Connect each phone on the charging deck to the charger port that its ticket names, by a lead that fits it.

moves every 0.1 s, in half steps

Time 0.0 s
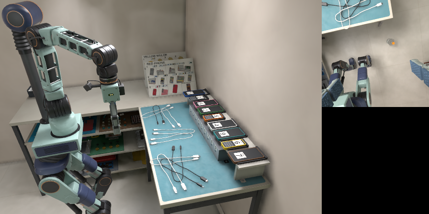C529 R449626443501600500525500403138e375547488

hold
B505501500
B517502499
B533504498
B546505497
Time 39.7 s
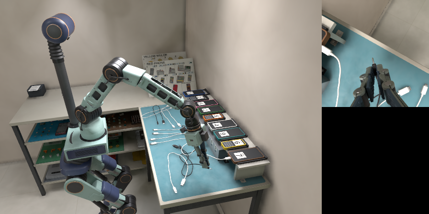C529 R545688451530594483449500414008e448584483

R522482556500442500500
R521490561502444500500
R522494565502444500500
R527496567500444500500
R529498567500448500500
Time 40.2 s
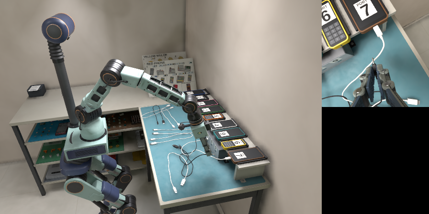C529 R551685468535594500500500400008e446585478

R534498564501458498500
R539498558501468498500
R537500540500482500500
R530504519
R517502504
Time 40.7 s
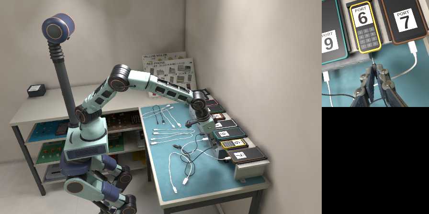C529 R560685479534594507520500402008e452591477

hold
hold
hold
R507500502
R511500503
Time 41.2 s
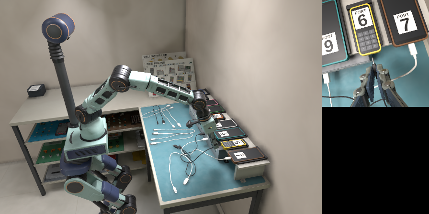C529 R561685479535594507520500402008e453592477

R514500505
R515500502
R517500502
R517500502e509514494
R516500504e509514494
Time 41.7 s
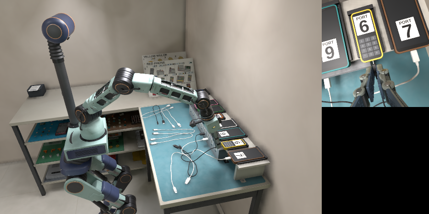C529 R565685480534594507520500402008e456595477

R517500504501500498500e510512500
R520500505
R522500505
R520500505
hold
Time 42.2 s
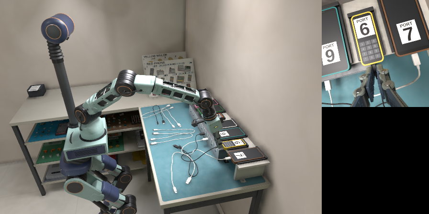C529 R566685480533594507520501402008e459598478

R511500503
R504500501
R500500502
R500500502
hold
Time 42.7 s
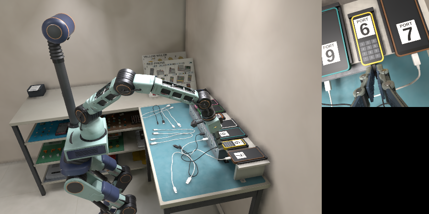C529 R566685480535594507520500402008e457596478

hold
R500500502500500500520
hold
hold
hold
hold
